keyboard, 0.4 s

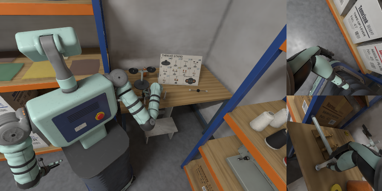R 61 810 787, 0 100 1, -63 -1 78, 11, tips 13 28 105, 20 52 106, 5 52 106. L -598 1151 377, 62 43 66, 59 -81 -3, 81, tips 13 10 103, 18 -89 104, 3 -89 105. Base. Camera 1657, 4 70 71, 100 -6 0

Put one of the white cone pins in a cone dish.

R> x11 thumb 0 5 -1 index -1 -3 -1 middle 0 -2 0
